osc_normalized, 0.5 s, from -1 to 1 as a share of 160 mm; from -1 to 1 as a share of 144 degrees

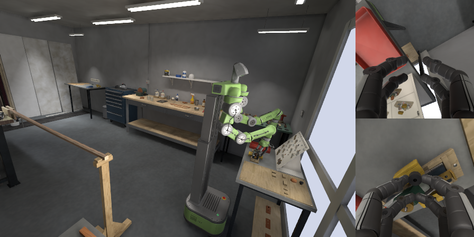R 366 104 56, -12 8 -99, -56 -83 0, 17, tips 18 -16 146, 18 18 147, -18 7 143, -18 -5 143. L 441 476 135, 0 0 -100, 54 84 -1, 26, tips 18 21 146, 18 -21 147, -18 -21 147, -18 21 147. Base. Camera 278 -1432 766, -44 84 -32, 87 49 8

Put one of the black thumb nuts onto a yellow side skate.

[0.016, 0.013, -0.007, -0.002, 0.017, -0.078, 0.96, 0.000, 0.000, 0.000, 0.000, 0.000, 0.000, 0.000, 0.000, 0.000, 0.000, 0.000, 0.000, 0.000, 0.000, 0.000, 0.000, 0.000, 0.000, 0.59, 0.000, 0.000, 0.000, 0.000, 0.000, 0.000, 0.000, 0.000, 0.000, 0.000, 0.000, 0.000, 0.000, 0.000, 0.000]
